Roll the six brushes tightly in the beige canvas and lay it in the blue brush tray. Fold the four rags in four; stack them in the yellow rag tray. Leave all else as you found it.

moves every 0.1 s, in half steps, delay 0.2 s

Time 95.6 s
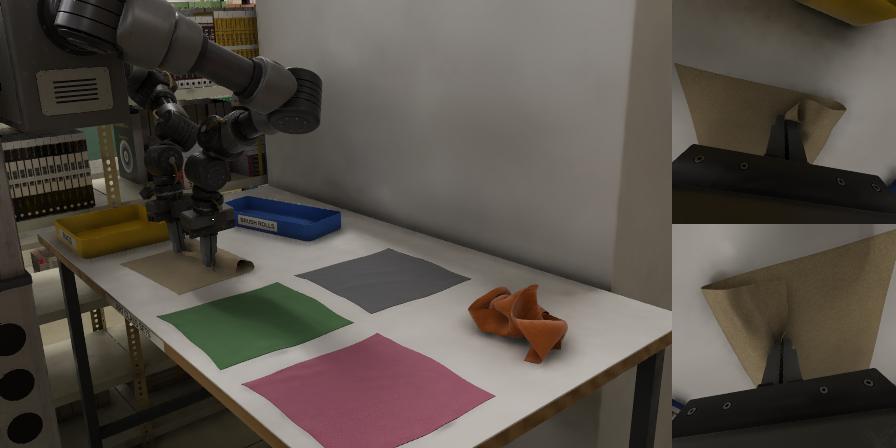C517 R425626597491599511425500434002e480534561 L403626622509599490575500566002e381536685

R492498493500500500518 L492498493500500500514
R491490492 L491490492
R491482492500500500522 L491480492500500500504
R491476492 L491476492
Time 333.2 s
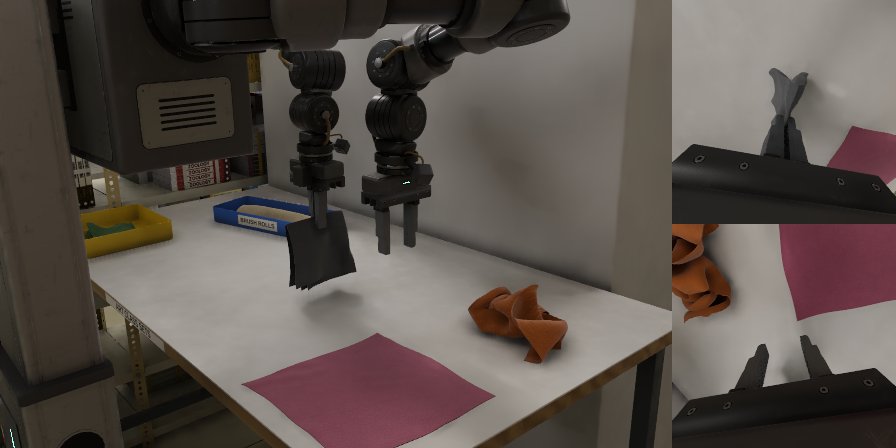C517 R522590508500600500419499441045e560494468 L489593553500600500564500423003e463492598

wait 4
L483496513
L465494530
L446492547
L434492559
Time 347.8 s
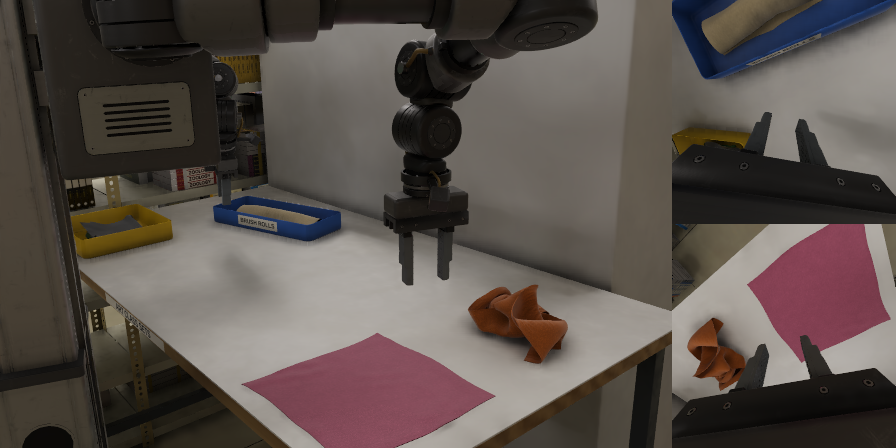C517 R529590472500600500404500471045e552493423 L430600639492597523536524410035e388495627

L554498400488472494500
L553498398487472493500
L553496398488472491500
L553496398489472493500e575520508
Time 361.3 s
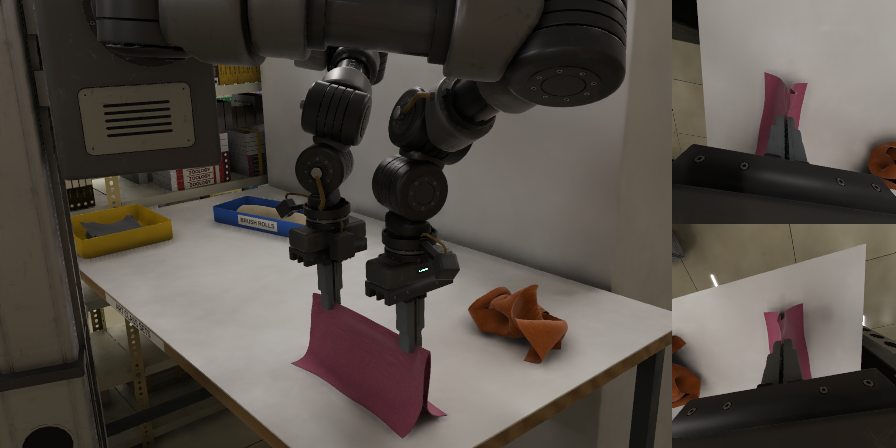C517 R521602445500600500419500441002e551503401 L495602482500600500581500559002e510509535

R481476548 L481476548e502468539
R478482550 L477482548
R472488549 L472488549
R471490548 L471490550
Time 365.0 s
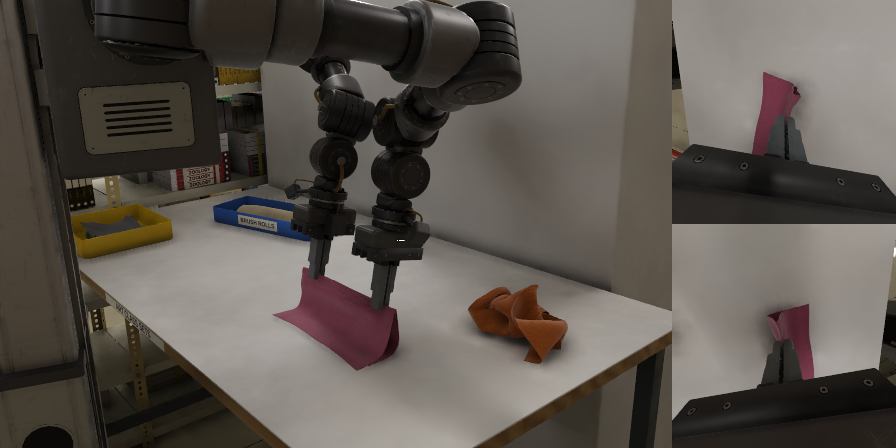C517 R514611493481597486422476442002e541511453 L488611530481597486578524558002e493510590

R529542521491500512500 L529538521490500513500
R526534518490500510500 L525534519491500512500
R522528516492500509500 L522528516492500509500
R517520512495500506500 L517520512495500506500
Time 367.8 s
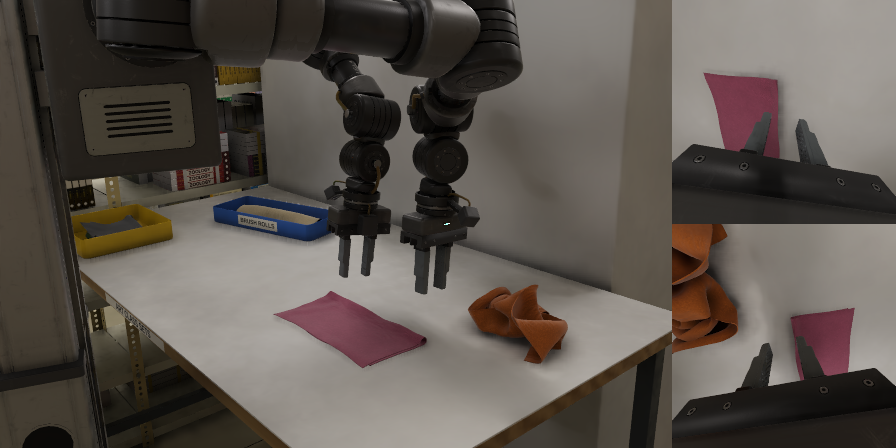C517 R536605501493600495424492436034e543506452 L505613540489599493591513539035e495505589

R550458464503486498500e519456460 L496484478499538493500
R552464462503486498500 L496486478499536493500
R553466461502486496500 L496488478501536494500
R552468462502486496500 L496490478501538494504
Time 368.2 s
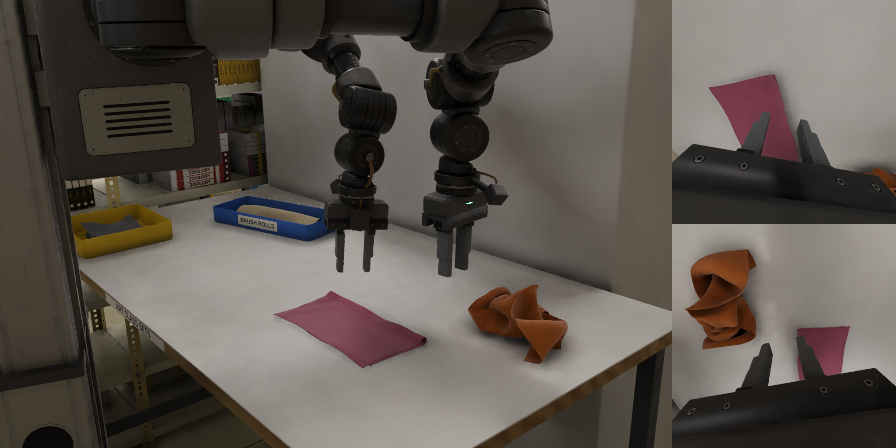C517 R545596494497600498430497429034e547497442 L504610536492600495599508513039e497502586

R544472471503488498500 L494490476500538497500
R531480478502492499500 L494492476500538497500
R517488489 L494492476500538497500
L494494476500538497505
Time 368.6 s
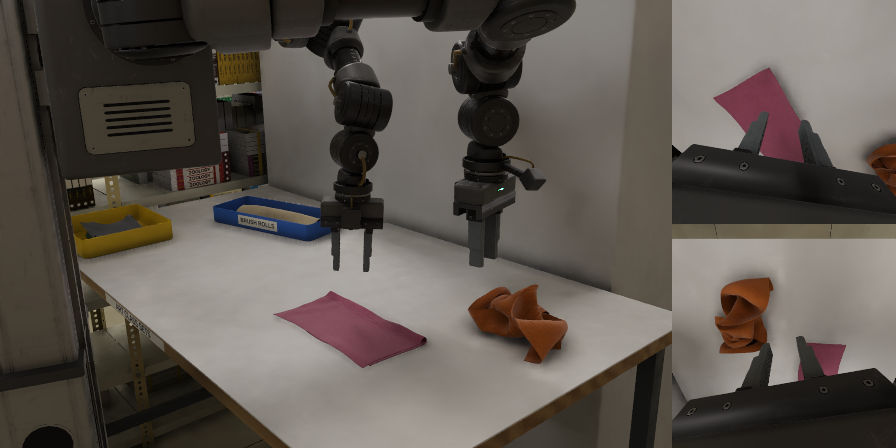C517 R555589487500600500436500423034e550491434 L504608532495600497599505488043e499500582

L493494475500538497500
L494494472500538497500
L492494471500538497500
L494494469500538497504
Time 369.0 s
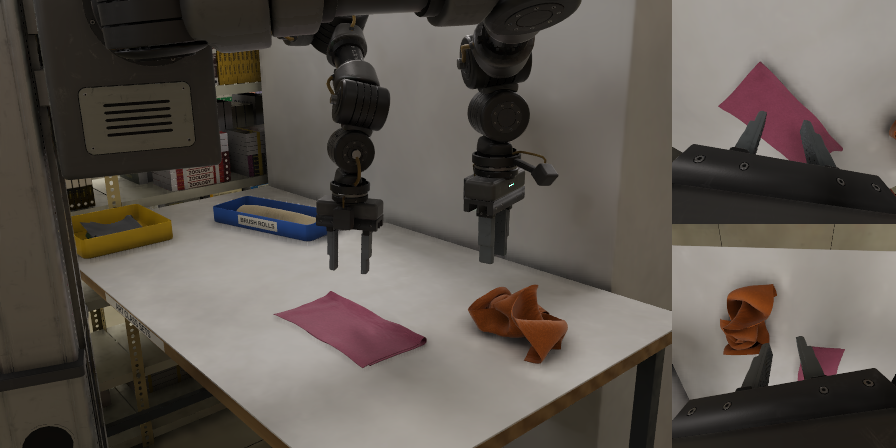C517 R557588486500600500438500422034e550489433 L502606527496600498593503463048e502499577

L492496471500538497500
L492494471500538497500
L494494472500538497500e513492465
L494494472500536497503e513488462
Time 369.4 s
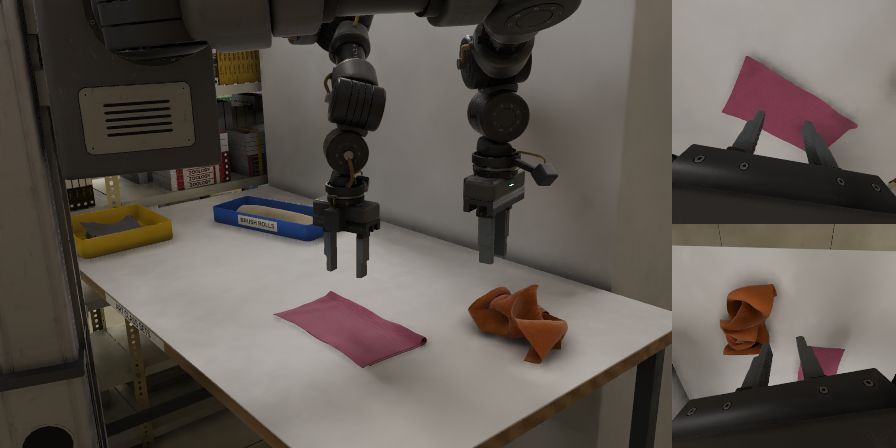C517 R557588486500600500437500422034e550489433 L501605521498600500578501437052e506498569

L493496478500528497500
L495496484499522498500
L498498491500512500500
L500500497
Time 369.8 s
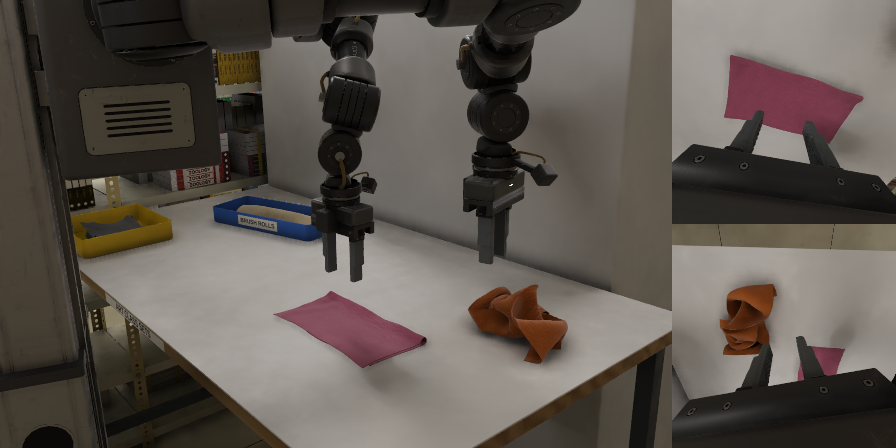C517 R557588486500600500438500422034e550489433 L500604516500600500563500423055e507497564

hold
hold
hold
L502512499
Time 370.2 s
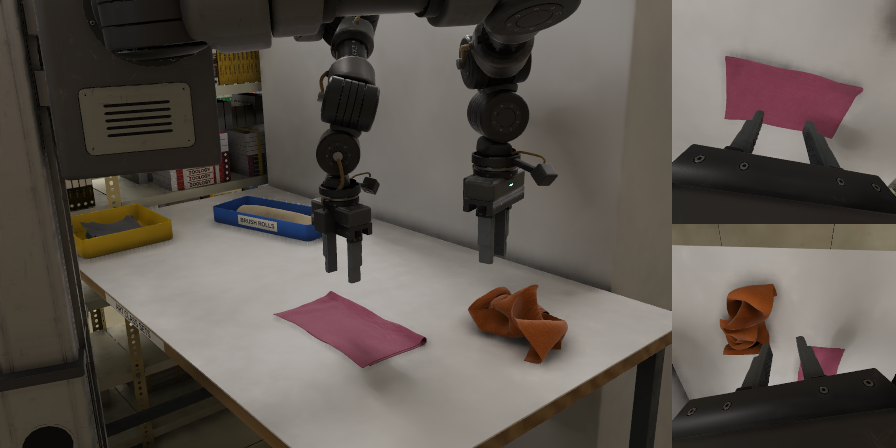C517 R557588486500600500437500422034e550489433 L500604515500600500559500419055e508497562

L502526496
L502542496e495548504
L504548495e491562507
L504552495
L505552494
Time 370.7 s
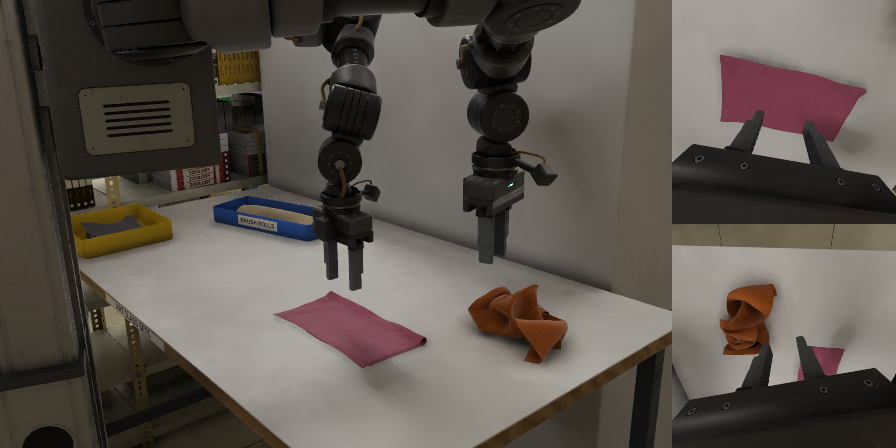C517 R557588486500600500437500422034e550489433 L500609514500600500559500419055e508501562

L504544495
R499500498 L502530496
L502524499
L500524500e492528506
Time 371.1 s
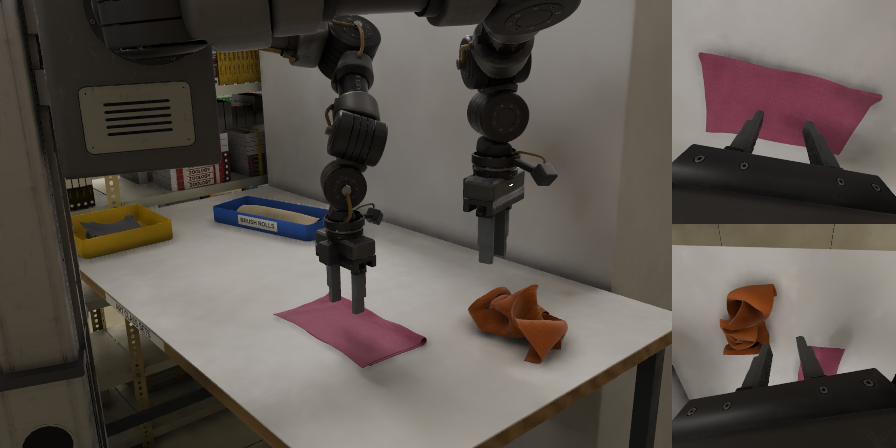C517 R557588486500600500437500422034e550489433 L501619514499600500559501419055e506512562

L500526500e487538510
L500524500e487536510
L500520500
L498516501
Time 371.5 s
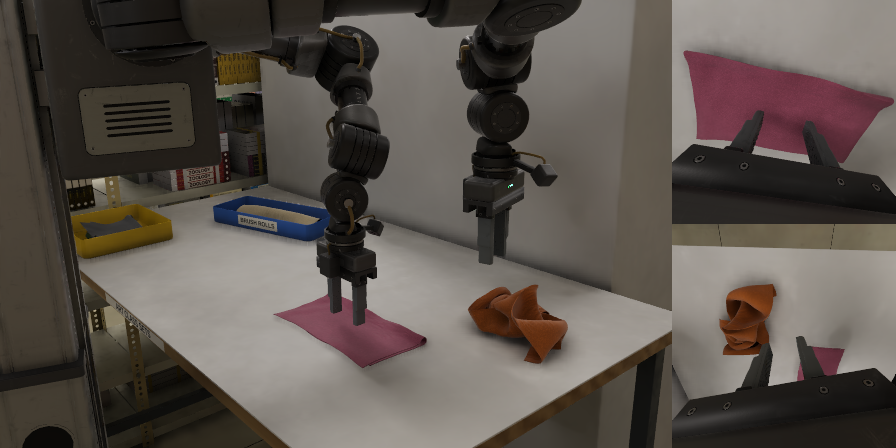C517 R557588486500600500438500422034e550489433 L501623513500600500559500419055e504517562

L500514500
L500512500
L500508500
L500506500500500500493
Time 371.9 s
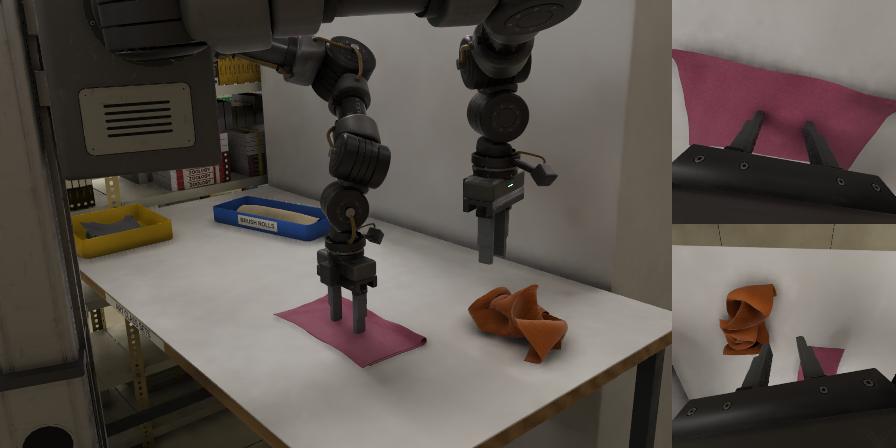C517 R557588486500600500437500422034e550489433 L501627513500600500559500419055e503521563

hold
hold
hold
L498506501500500500495
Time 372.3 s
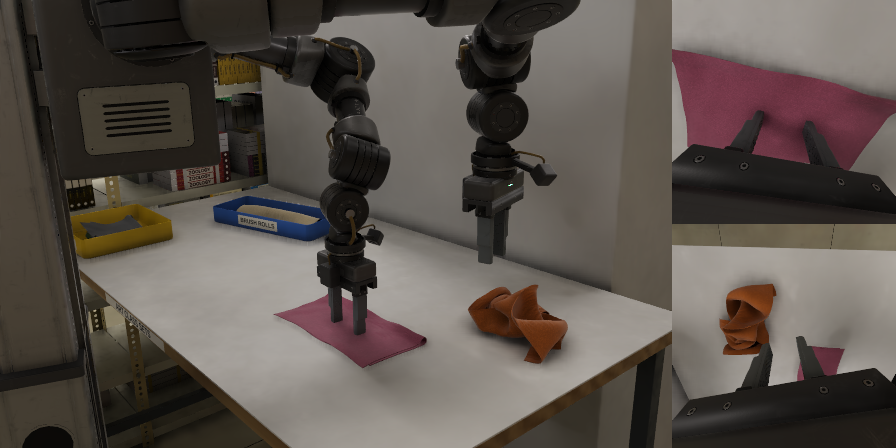C517 R557588486500600500437500422034e550489433 L501627513500600500559500419054e503521563

hold
L498506501500500500494
L498506501
L498506501501500502494
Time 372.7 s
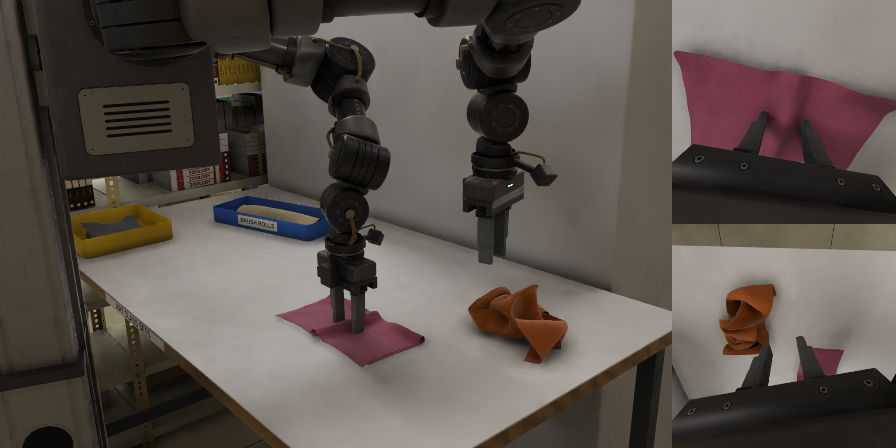C517 R557588486500600500437500422034e550489433 L501627513500600500559500419044e503521563

hold
L498506501500500500495
hold
L498506501500500500494
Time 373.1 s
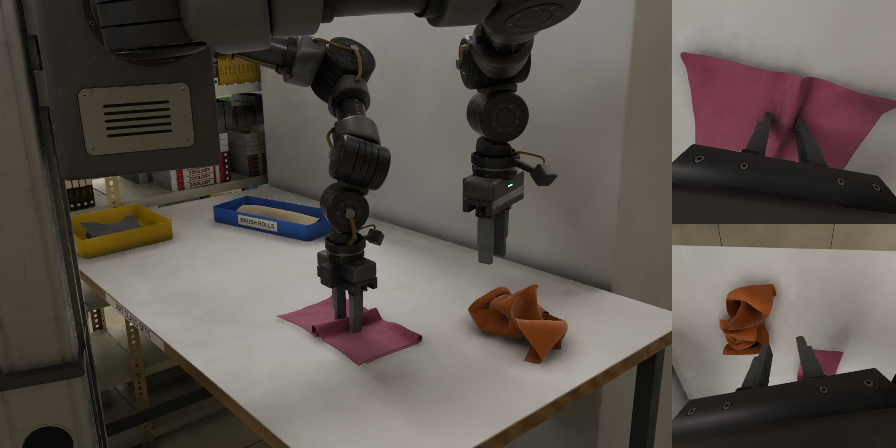C517 R557588486500600500437500422034e550489433 L501627513500600500559500419033e503521563

hold
L498506501501500502494
hold
L498506501500500500494
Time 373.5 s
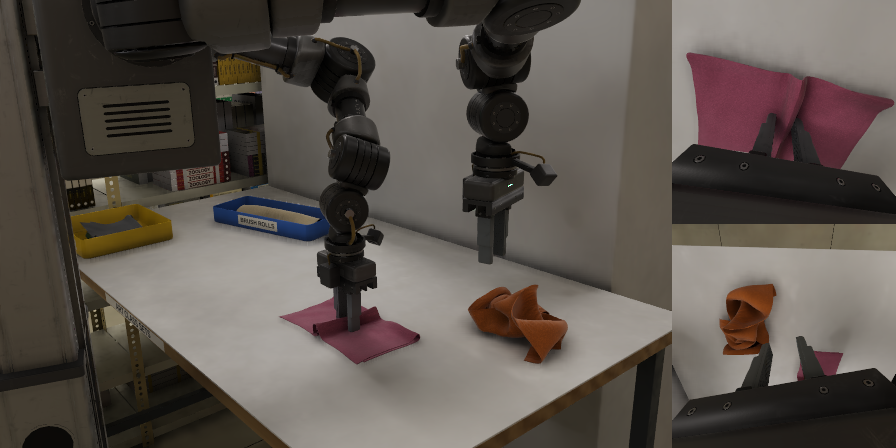C517 R557588486500600500437500422034e550489433 L501627513500600500559500419023e503521563

hold
L497506502500498500494
L498506501500498503494
hold
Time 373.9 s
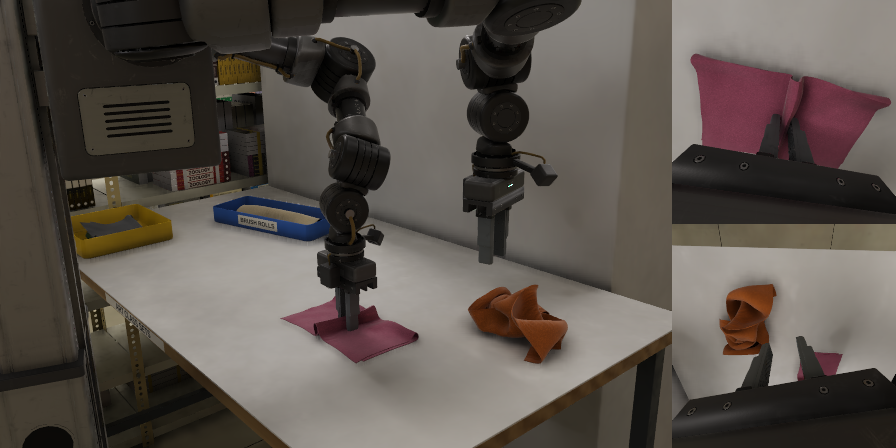C517 R557588486500600500437500422034e550489433 L501627513501600500559500419013e503521563

hold
L500506503500500500500
hold
hold
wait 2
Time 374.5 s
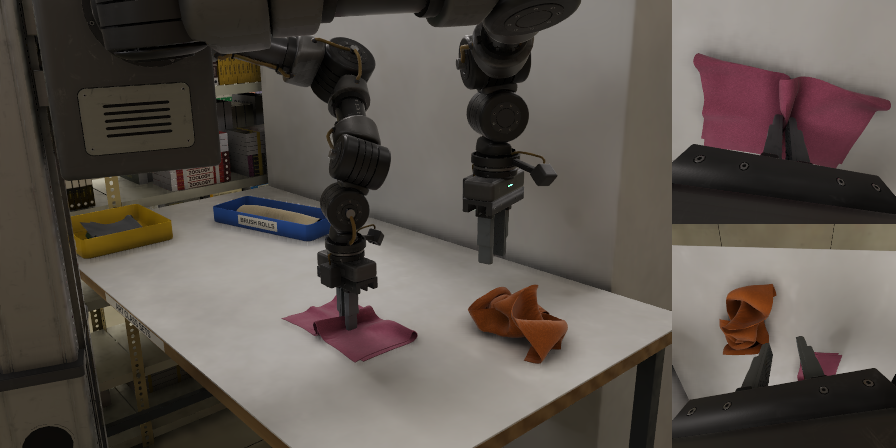C517 R557588486500600500437500422034e550489433 L501627513500600500559500420006e503521563

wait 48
L500504503
L500502503
L500500503
L498498501500500500490
L498496501
L498496501
L500496500
L500494500
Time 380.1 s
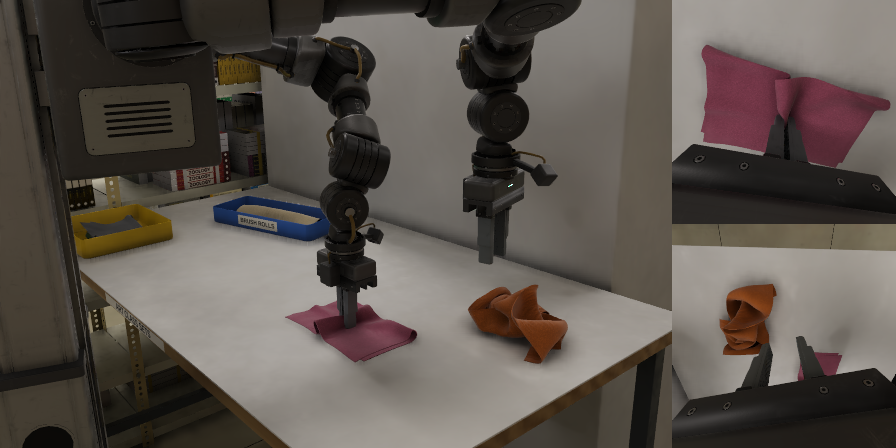C517 R557588486500600500438500422034e550489433 L501627513500600500559500420003e503521563

L500492500
L500488500
L500486500
L500486500
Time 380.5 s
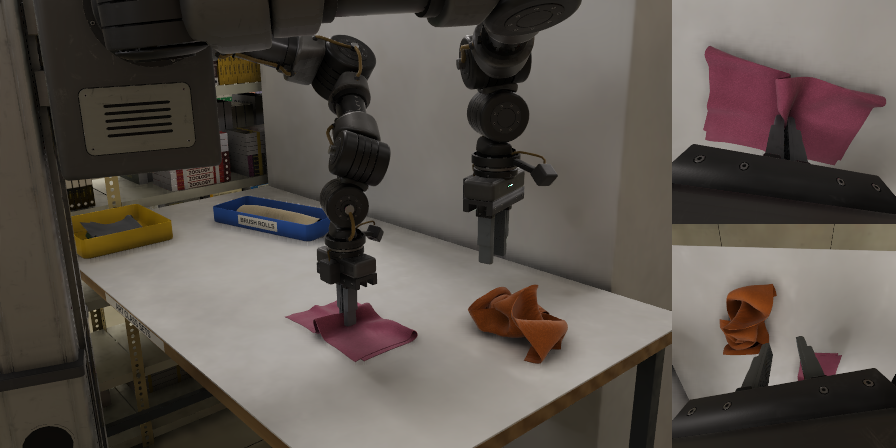C517 R557588486500600500438500422034e550489433 L501625513500600500559500420003e503520563

L499486498
L499486498
L500486500
L500488500
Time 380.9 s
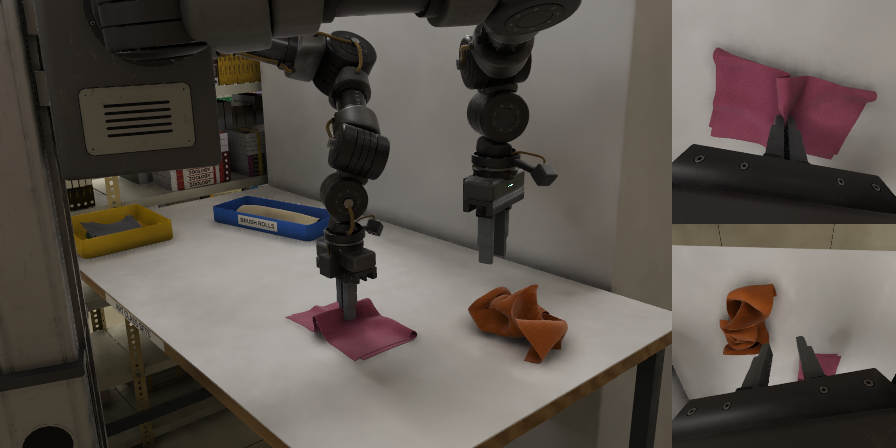C517 R557588486500600500437500422034e550489433 L501623513500600500560500420003e504518564

L500492500
L500496500
hold
hold
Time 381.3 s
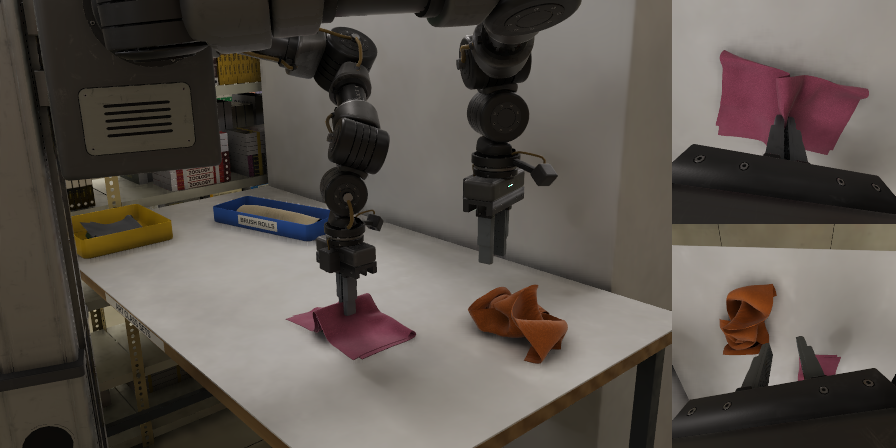C517 R557588486500600500437500422034e550489433 L501620513500600500559500420003e504517564

hold
L500490500
L500480500
L500466500
L500460500
L500458500
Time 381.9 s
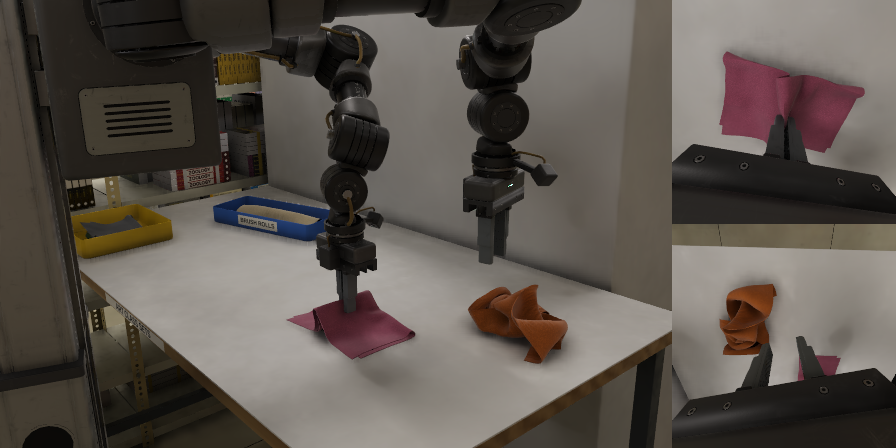C517 R557588486500600500437500422034e550489433 L501619513500600500560500420003e504515564

L497458500
L498456501
L498456501e506462501
L500458503e506458501
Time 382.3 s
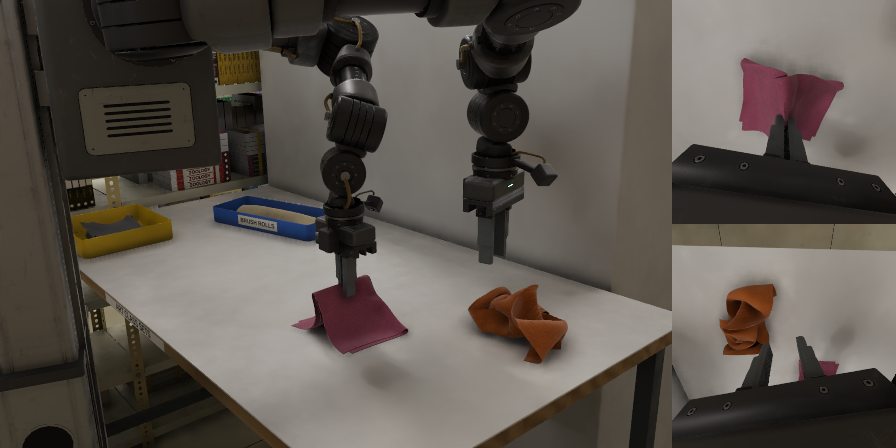C517 R557588486500600500437500422034e550489433 L501611513500600500560500420003e505509565

L498458504
L496458508
L496460511
L494460515
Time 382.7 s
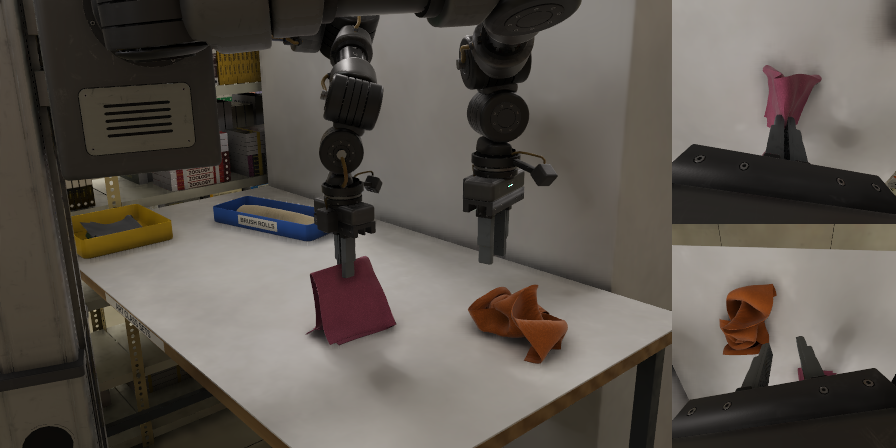C517 R557588486500600500437500422034e550489433 L501602514500600500559500420003e506502566

L492464516
L493470513
L496480511
L498488507
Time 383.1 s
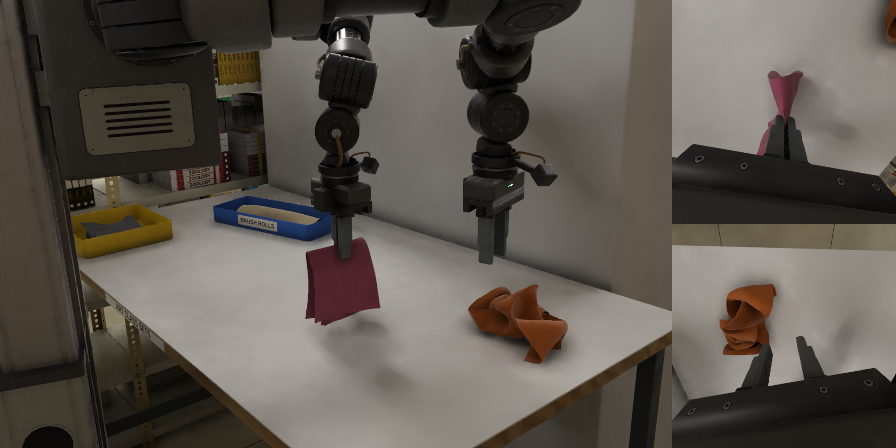C517 R557588486500600500438500422034e550489433 L500594517500600500559500420003e505494570

hold
hold
hold
hold
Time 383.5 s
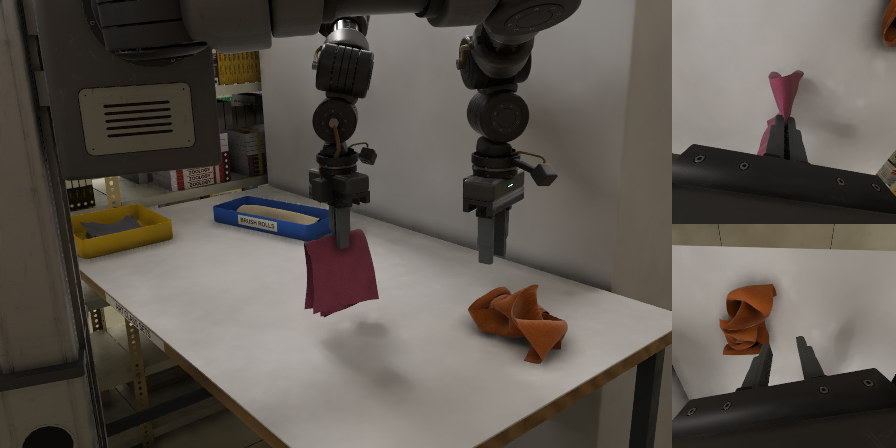C517 R557588486500600500437500422034e550489433 L499591518500600500559500420003e505493571

hold
hold
hold
hold
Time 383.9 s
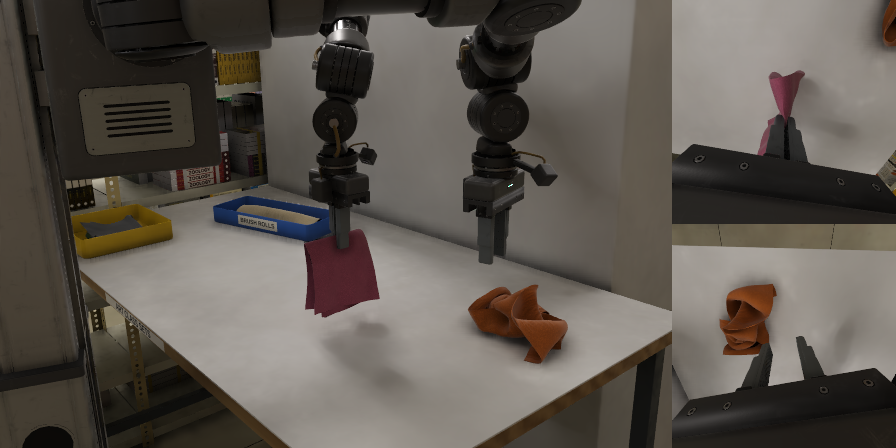C517 R557588486500600500437500422034e550489433 L499592518500600500559500420003e505493571

hold
hold
hold
hold
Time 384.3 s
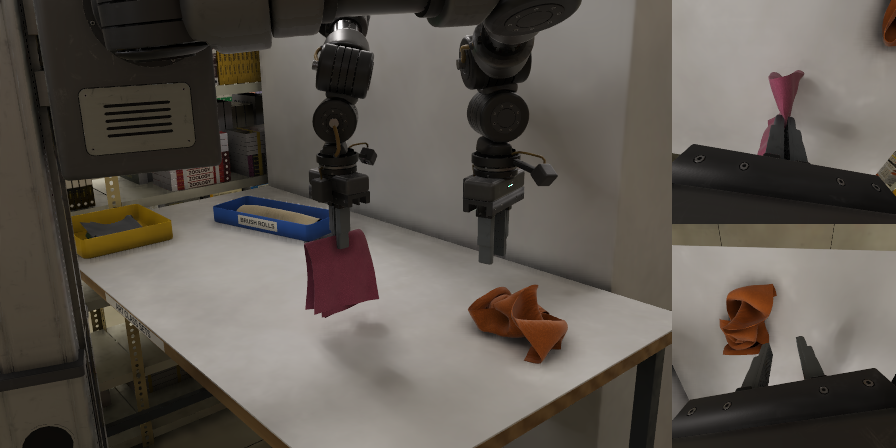C517 R557588486500600500437500422034e550489433 L499592518500600500559500420003e505493571

hold
L490498520
L483494543
L474490571
L468488586
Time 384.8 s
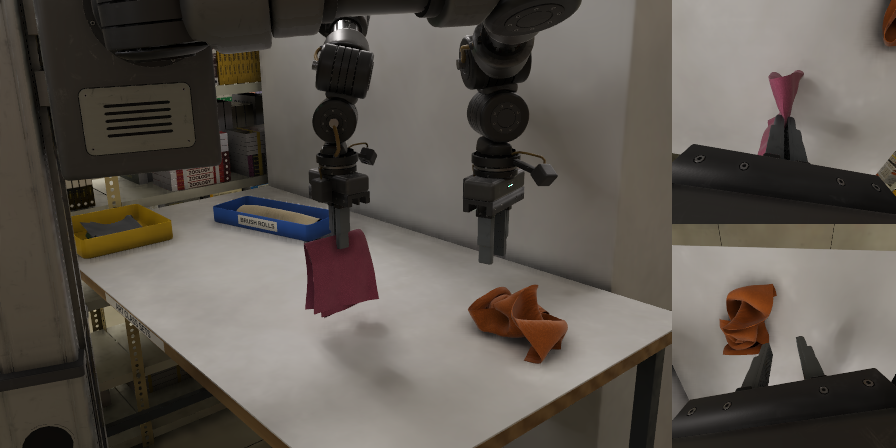C517 R557588486500600500438500422034e550489433 L499591519500600500559500420003e505493572

L461486593
L460486592e440480589
L460486589e433482587
L456488587e427484585
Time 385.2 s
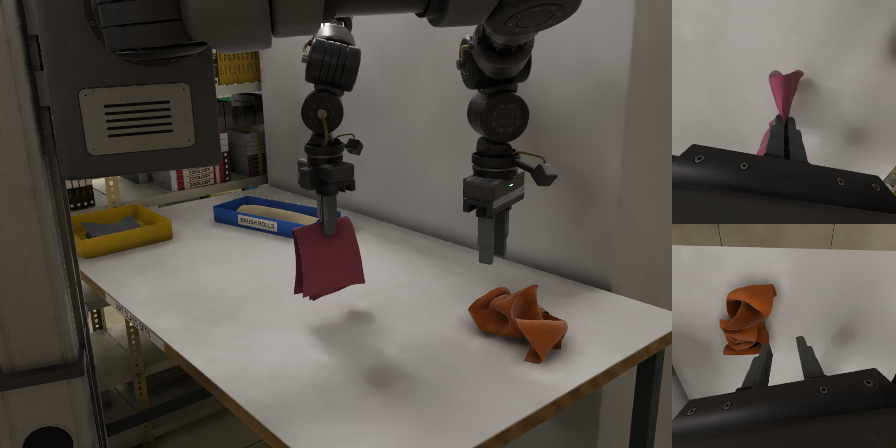C517 R557588486500600500438500422034e550489433 L493589534500600500559500420003e496491588

L452488588
L451488586
L451490586
L451490586
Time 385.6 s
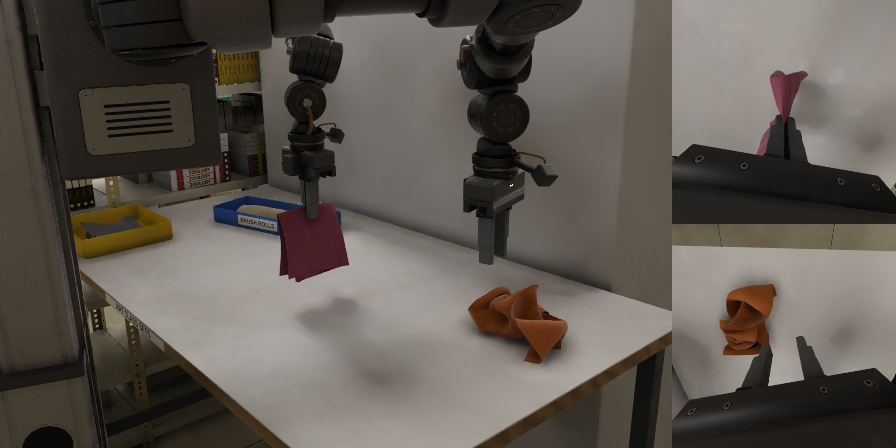C517 R557588486500600500437500422034e550489433 L483587554500600500559500420003e477487609

L449488585
L448488586e374490560
L445490583
L441490581
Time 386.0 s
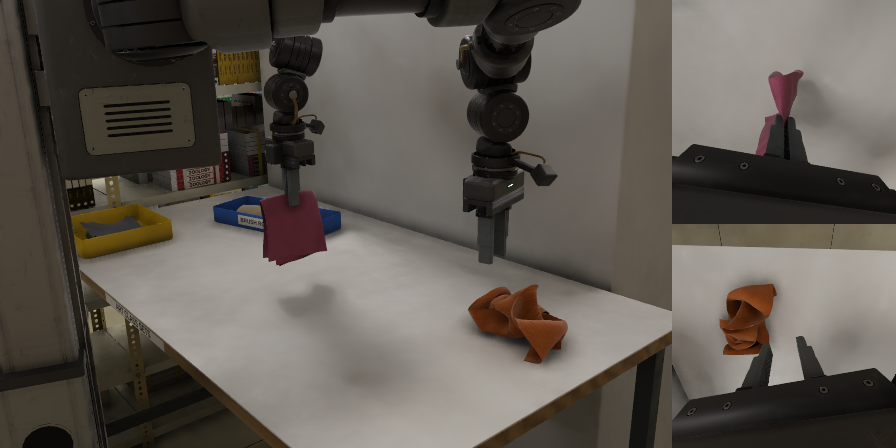C517 R557588486500600500438500422034e550489433 L475585569500600500559500420003e460487621

L438492576
L432492573
L429494568
L425494566
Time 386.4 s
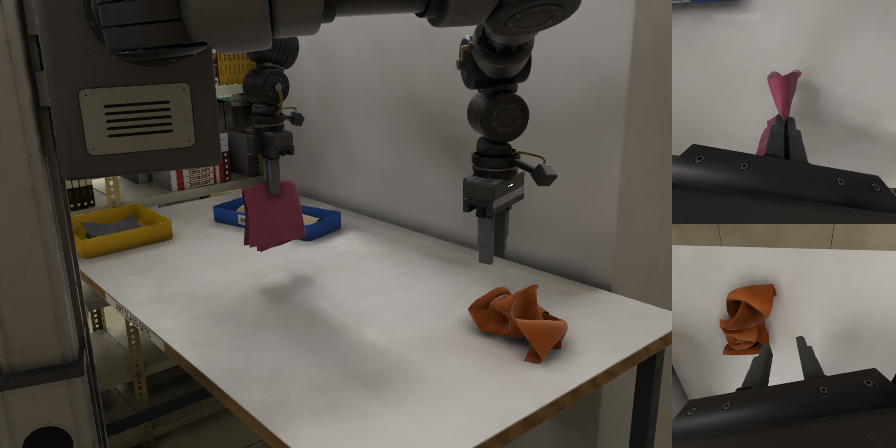C517 R557588486500600500437500422034e550489433 L463583585500600500559500420003e432487630

L425494563
L425494563
L425494563e369532468
L423496564e382518462
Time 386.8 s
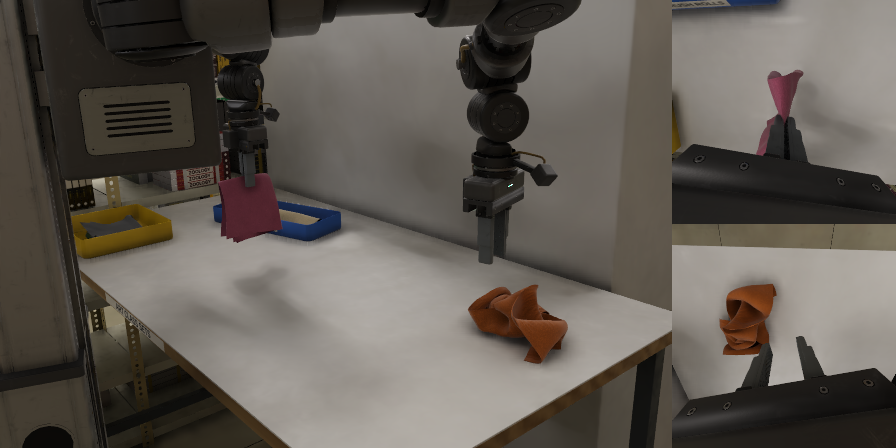C517 R557588486500600500437500422034e550489433 L449582599500600500559500420003e402492630

L419496563e393496459
L417496557e407482458
L416494552e413468456
L414494549e422454452
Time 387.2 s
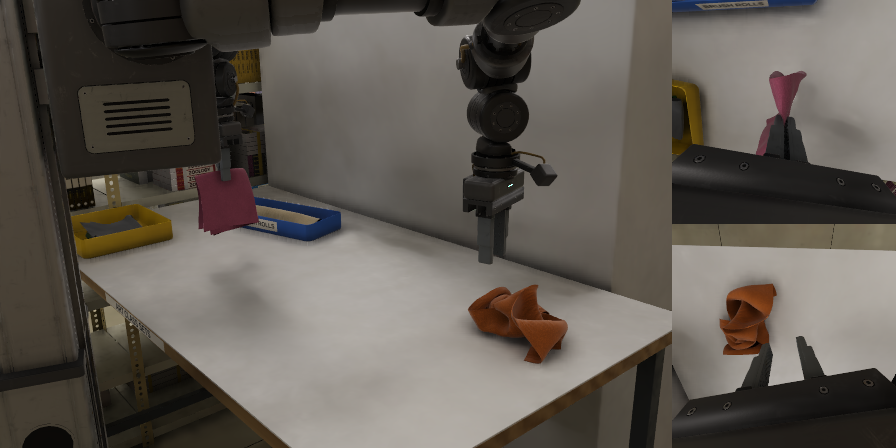C517 R557588486500600500437500422034e550489433 L434581611500600499560500420003e378496623

L412496546e430442453
L416496542e447446458
L444498529
L478498514
